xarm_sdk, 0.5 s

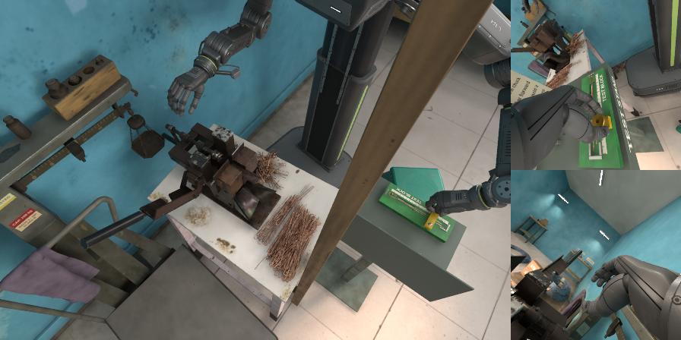R 535 -83 286, 64 18 -74, 72 20 67, 35, tips 12 15 105, 18 63 106, 3 63 105, -10 64 102, -23 65 92. L 151 559 78, -5 9 -99, -51 85 10, 20, tips 14 -22 105, 21 -53 105, 6 -56 105, -8 -36 47, -18 -35 42. Base. Camera 772 459 925, -33 -38 -87, -73 69 -2
right.set_servo_cartesian([535.4, -82.5, 285.7, 138.1, 0.0, 105.3])
right.set_gripper_position(372)
right.move_thumb(12.3, 15.3, 104.7)
right.move_index(17.8, 63.3, 105.6)
right.move_middle(3.0, 63.1, 105.3)
right.move_ring(-10.5, 63.7, 102.4)
right.move_little(-23.2, 65.2, 91.6)
left.set_servo_cartesian([151.3, 559.3, 78.4, 174.2, 0.1, -148.9])
left.set_gripper_position(210)
left.move_thumb(14.4, -22.0, 105.0)
left.move_index(21.0, -53.5, 105.1)
left.move_middle(5.5, -55.7, 105.3)
left.move_ring(-8.5, -35.8, 46.7)
left.move_little(-18.3, -35.2, 42.3)
base.move(0.0, 0.0, 0.0)

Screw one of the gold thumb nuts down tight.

right.set_servo_cartesian([536.0, -82.4, 285.4, 138.1, -0.1, 105.3])
right.set_gripper_position(376)
right.move_thumb(12.2, 14.6, 104.3)
right.move_index(17.8, 64.0, 105.5)
right.move_middle(2.6, 63.2, 105.0)
right.move_ring(-10.5, 63.3, 102.1)
right.move_little(-23.3, 64.9, 91.7)
left.set_servo_cartesian([153.8, 561.7, 79.9, 174.0, -0.1, -100.8])
left.set_gripper_position(341)
left.move_thumb(13.5, -15.7, 104.5)
left.move_index(20.8, -61.3, 105.3)
left.move_middle(5.5, -62.4, 105.1)
left.move_ring(-8.5, -35.3, 48.7)
left.move_little(-18.2, -34.7, 44.3)
base.move(0.3, 0.0, -0.1)
